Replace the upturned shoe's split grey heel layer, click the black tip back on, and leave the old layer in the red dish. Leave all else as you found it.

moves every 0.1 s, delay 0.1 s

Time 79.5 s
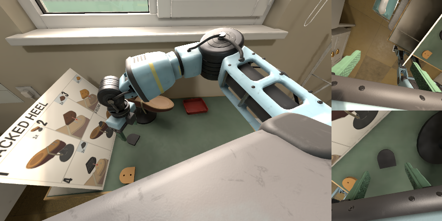C547 R459603316500600500533500594076e532530327 L386545263501600501593499537110e373502188 E479548

R499457520
R499462530
R499470538500501500500
R499478544
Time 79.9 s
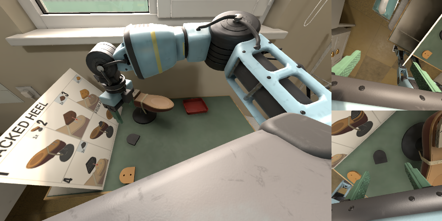C547 R458584326500600500533500594076e535522326 L386545263501600501593499537110e373502188 E479548

R499485547e494499498
R499490548
R499493549
R499495546
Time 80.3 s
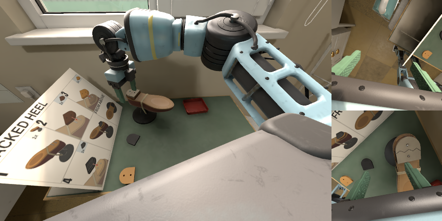C547 R458578347500600499534501594076e532522325 L386545262501600500593499537110e373502188 E479548

R500504532
R500512517
R500511507
R500505503
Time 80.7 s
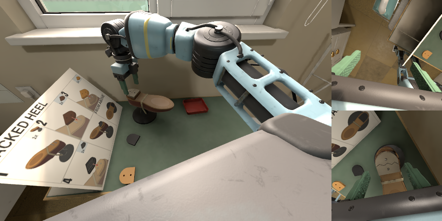C547 R458580358500600499534501594076e526526324 L386545262501600500593499537110e373502188 E479548

hold
hold
R499507499
R499513499
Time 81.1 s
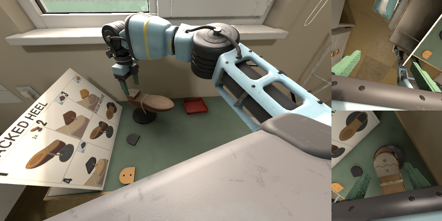C547 R458581359500600500534500594076e526527324 L386545263501600501593499537110e373502188 E479548

R499515500
R500513500
R500508500
hold
